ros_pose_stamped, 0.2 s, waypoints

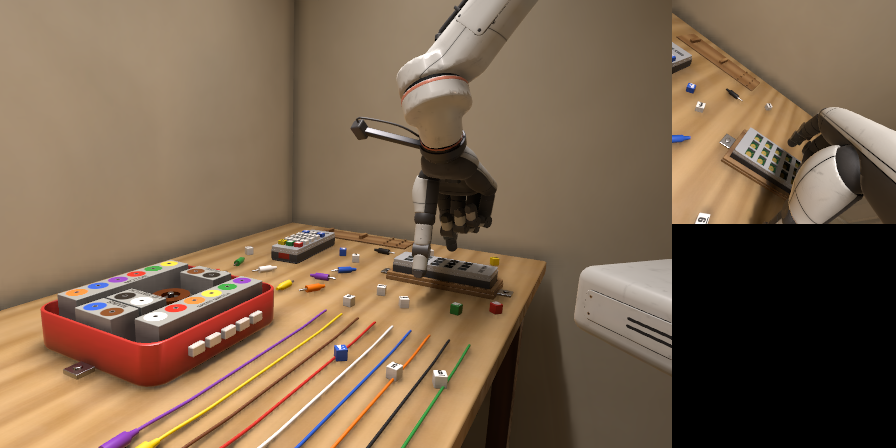R 447 211 63, 2 -2 -100, 66 -75 3, 100, tips 21 -16 175, 21 148 176, 9 62 106, -14 57 94, -31 55 84. Base. Camera -249 635 281, 92 -32 -21, -32 -95 3
pose: {position: {x: 0.4475, y: 0.2114, z: 0.0629}, orientation: {x: 0.936, y: 0.352, z: 0.007, w: 0.011}}
gripper: {position: 0.1000}
thumb: {thumb_x: 0.0213, thumb_y: -0.0162, thumb_z: 0.1751}
index: {index_x: 0.0214, index_y: 0.1483, index_z: 0.1760}
middle: {middle_x: 0.0089, middle_y: 0.0620, middle_z: 0.1060}
ring: {ring_x: -0.0138, ring_y: 0.0572, ring_z: 0.0938}
little: {little_x: -0.0306, little_y: 0.0553, little_z: 0.0845}
base: {forward: 0.0000, left: 0.0000, turn_left: 0.000}

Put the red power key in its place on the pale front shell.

pose: {position: {x: 0.4454, y: 0.2111, z: 0.0622}, orientation: {x: 0.939, y: 0.344, z: 0.006, w: 0.012}}
gripper: {position: 0.0831}
thumb: {thumb_x: 0.0213, thumb_y: -0.0042, thumb_z: 0.1770}
index: {index_x: 0.0214, index_y: 0.1323, index_z: 0.1780}
middle: {middle_x: 0.0090, middle_y: 0.0619, middle_z: 0.1060}
ring: {ring_x: -0.0138, ring_y: 0.0572, ring_z: 0.0940}
little: {little_x: -0.0304, little_y: 0.0557, little_z: 0.0838}
base: {forward: -0.0002, left: 0.0001, turn_left: 0.000}
